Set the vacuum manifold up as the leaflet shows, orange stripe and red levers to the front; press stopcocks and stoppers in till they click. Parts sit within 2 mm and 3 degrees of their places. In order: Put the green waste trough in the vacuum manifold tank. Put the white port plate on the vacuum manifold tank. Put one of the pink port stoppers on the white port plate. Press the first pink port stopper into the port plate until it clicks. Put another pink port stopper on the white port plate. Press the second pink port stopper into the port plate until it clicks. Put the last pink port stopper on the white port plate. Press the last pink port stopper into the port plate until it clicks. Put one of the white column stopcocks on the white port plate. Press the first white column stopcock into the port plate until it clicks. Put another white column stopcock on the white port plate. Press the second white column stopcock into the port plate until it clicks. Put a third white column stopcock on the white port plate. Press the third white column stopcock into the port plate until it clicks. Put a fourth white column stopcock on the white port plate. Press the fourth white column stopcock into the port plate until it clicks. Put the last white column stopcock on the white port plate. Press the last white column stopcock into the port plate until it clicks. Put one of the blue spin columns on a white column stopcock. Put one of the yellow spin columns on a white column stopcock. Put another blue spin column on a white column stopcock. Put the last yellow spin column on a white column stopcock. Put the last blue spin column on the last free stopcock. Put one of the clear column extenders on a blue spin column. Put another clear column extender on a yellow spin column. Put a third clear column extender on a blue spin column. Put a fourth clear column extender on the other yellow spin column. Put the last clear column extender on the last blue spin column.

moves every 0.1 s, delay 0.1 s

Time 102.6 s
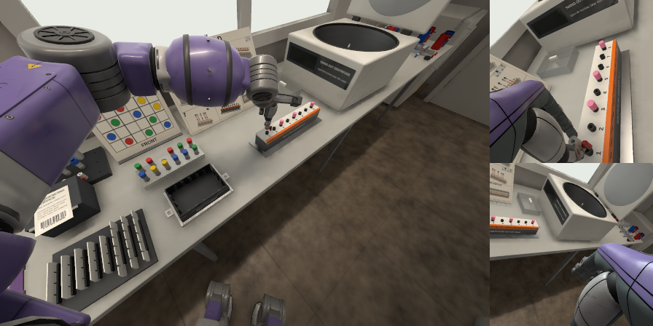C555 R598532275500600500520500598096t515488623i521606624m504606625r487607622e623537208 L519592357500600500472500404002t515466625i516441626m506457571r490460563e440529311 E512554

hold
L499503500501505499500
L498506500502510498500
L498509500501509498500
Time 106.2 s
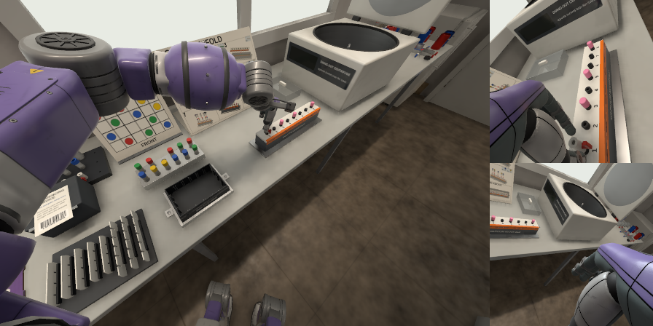C555 R598532275500600500520500598096t515488623i521606624m504606625r487607622e623537208 L519595357500600500462500408013t515473625i515434626m506456574r490460566e439530311 E512554

L500500500
hold
Lt500496500i500504500
Lt500494500i500506500
Lt500494500i500506500
Lt500494500i500506500
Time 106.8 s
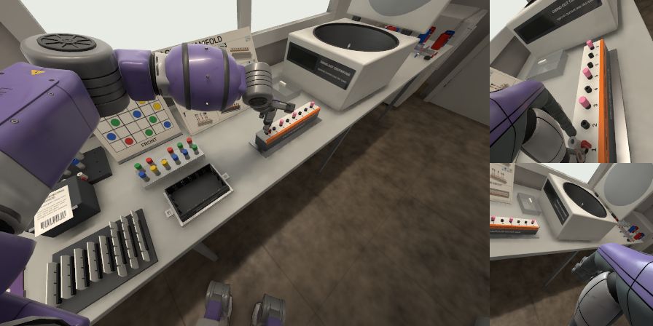C555 R598532275500600500520500598096t515488623i521606624m504606625r487607622e623537208 L519595357500600500462500408006t515468625i515439626m506456574r490460566e439530311 E512554

Lt500495500i501506500
Lt500494500i501506500
Lt500497499i501504499r500500499
Lm500500498r500500498
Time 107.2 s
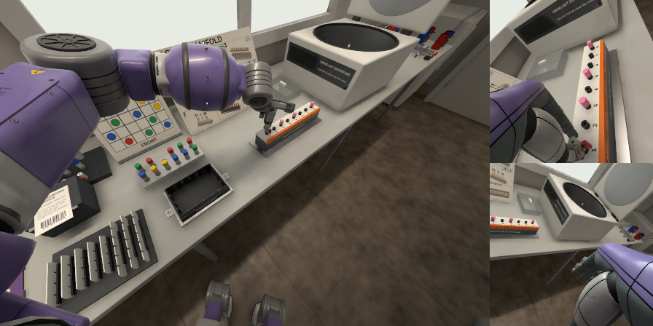C555 R598532275500600500520500598096t515488623i521606624m504606625r487607622e623537208 L519595357500600500462500408002t515466625i516441627m506456574r490460566e439530311 E512554

Lr500500497
Lm500500497
hold
hold
L500500500500502500500
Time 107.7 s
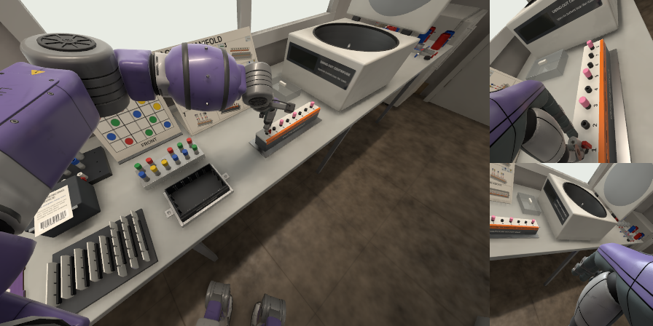C555 R598532275500600500520500598096t515488623i521606624m504606625r487607622e623537208 L519595357500600500462500407003t515466625i516441626m506456571r490460563e439530311 E512554

L500500500500503500500
hold
L500500500500501500500
hold
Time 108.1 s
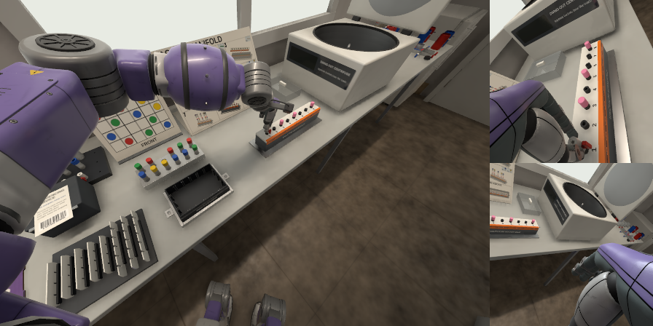C555 R598532275500600500520500598096t515488623i521606624m504606625r487607622e623537208 L519595357500600500459500409003t515466625i516441626m506456571r490460563e438530310 E512554

hold
Lt501497499i500502499
Lt500499500i500501500
Lt500501500i500499500
Lt500502500i500499500
